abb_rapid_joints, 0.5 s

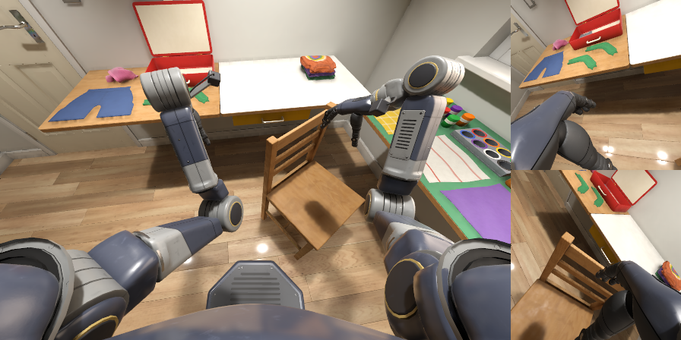R joints 32 56 -16 92 47 -114 -25, 518 -266 952, -3 -2 -100, 79 61 -4, 96, tips 15 -12 123, 21 104 125, 4 106 126, -13 107 122, -28 104 102. L joints -30 52 27 105 140 111 -163, 523 181 953, 8 -17 -98, -81 -59 4, 96, tips 15 12 123, 21 -104 125, 4 -107 125, -12 -107 121, -28 -105 102. Torso joints 477. Base. Head 0 54. Camera 106 -1 1328, 58 0 -81, 0 -100 0
T_ROB_R: MoveAbsJ [31.9,55.5,-16.4,91.8,47.2,-113.9,-25.1], vmax, fine, tool0;
T_ROB_R: g_MoveTo 96.0;
T_ROB_R: Set_thumb [15.1,-12.2,123.0];
T_ROB_R: Set_index [21.2,103.8,124.9];
T_ROB_R: Set_middle [4.0,106.0,125.6];
T_ROB_R: Set_ring [-12.8,106.6,121.8];
T_ROB_R: Set_little [-28.4,104.1,101.8];
T_ROB_L: MoveAbsJ [-30.2,52.3,27.3,105.0,139.6,110.6,-163.3], vmax, fine, tool0;
T_ROB_L: g_MoveTo 96.0;
T_ROB_L: Set_thumb [15.4,12.0,123.1];
T_ROB_L: Set_index [21.0,-104.3,124.7];
T_ROB_L: Set_middle [3.7,-106.8,125.3];
T_ROB_L: Set_ring [-12.5,-107.0,121.2];
T_ROB_L: Set_little [-28.2,-105.0,101.7];
Set_torso [476.8];
Set_base [0.0,0.0,0.0];
Set_head [0.1,54.4];

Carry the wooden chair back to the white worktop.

T_ROB_R: MoveAbsJ [31.9,55.6,-16.4,91.5,47.2,-113.8,-25.3], vmax, fine, tool0;
T_ROB_R: Set_thumb [15.3,-11.7,122.9];
T_ROB_R: Set_index [21.3,105.8,124.7];
T_ROB_R: Set_middle [4.1,106.2,125.6];
T_ROB_R: Set_ring [-12.7,106.3,121.7];
T_ROB_R: Set_little [-28.8,104.6,101.8];
T_ROB_L: MoveAbsJ [-30.3,52.3,27.3,104.8,139.7,110.4,-163.1], vmax, fine, tool0;
T_ROB_L: Set_thumb [15.2,11.5,123.5];
T_ROB_L: Set_index [21.1,-105.6,124.4];
T_ROB_L: Set_middle [4.0,-107.4,125.6];
T_ROB_L: Set_ring [-12.4,-107.2,121.2];
T_ROB_L: Set_little [-27.8,-104.9,102.2];
Set_base [-0.1,-0.1,0.0];
Set_head [0.2,54.4];
